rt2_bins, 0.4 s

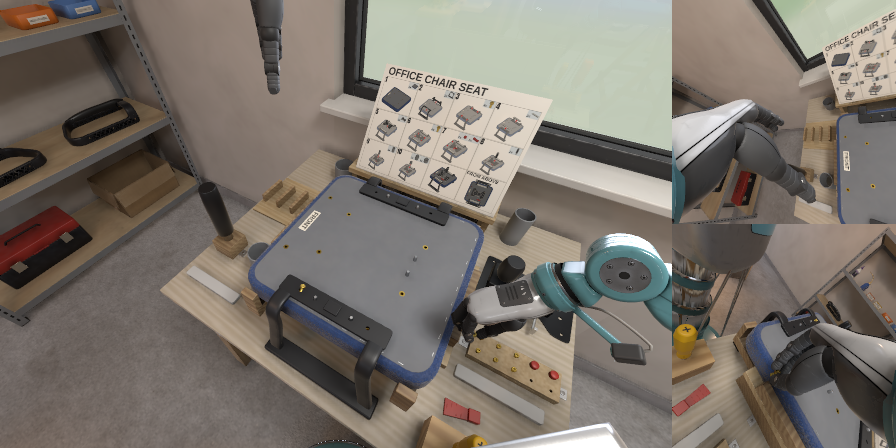R 276 -267 262, 0 0 -100, 26 97 0, 4, tips 15 35 124, 24 55 126, 7 54 126. L 561 14 590, 0 0 -100, -100 0 0, 96, tips 15 12 123, 21 -106 124, 4 -106 125. Base. Camera 120 -11 746, 66 -9 -75, -14 -99 0

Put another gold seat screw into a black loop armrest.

0 150 195 147 128 129 156 255 128 128 128 128 128 128 128 128 128 128 128 128 128 128 128 0 128 128 128 128 128 128 128 128 128 128 128 128
